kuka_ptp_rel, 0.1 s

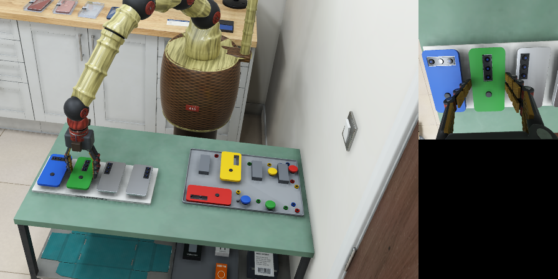R joints 27 54 18 66 0 42 -32, 672 -330 47, 0 0 -100, -8 100 0, 82. Torso joints 300. Base. Camera 1853 208 1220, -78 -6 -62, -14 99 9

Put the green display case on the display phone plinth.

PTP_REL {A1 0.02, A2 0.07, A3 -0.04, A4 -0.09, A5 0.00, A6 0.11, A7 -0.02}
GRIP(91.7)
